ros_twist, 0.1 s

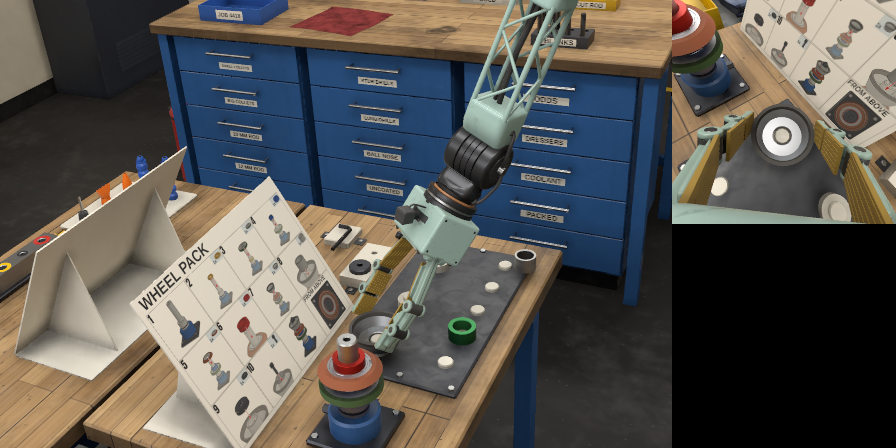R 820 321 60, 40 43 -81, 73 -68 1, 99. Camera 239 1397 977, 44 -74 -50, -88 -46 -9

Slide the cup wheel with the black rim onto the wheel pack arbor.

twist: {linear: {x: 0.001, y: 0.000, z: 0.097}, angular: {x: 0.00, y: 0.00, z: 0.00}}
gripper: {position: 0.087}
